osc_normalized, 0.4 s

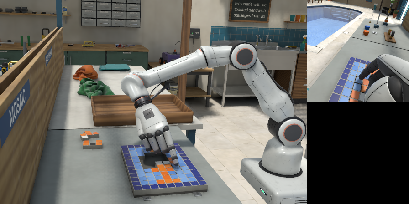R 544 55 56, -42 2 -91, 4 100 1, 83, tips 21 -4 177, 21 137 178, 9 62 105, -14 57 94, -30 55 85. Base. Camera 818 1122 549, -18 -95 -27, -98 17 4

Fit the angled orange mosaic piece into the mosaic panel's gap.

[-0.027, -0.275, 0.113, -0.007, -0.035, -0.432, -0.22, 0.000, 0.000, 0.000, 0.000, 0.000, 0.000, 0.000, 0.000, 0.000, 0.000, 0.000, 0.000, 0.000, 0.000, 0.000, 0.000, 0.000, 0.000]
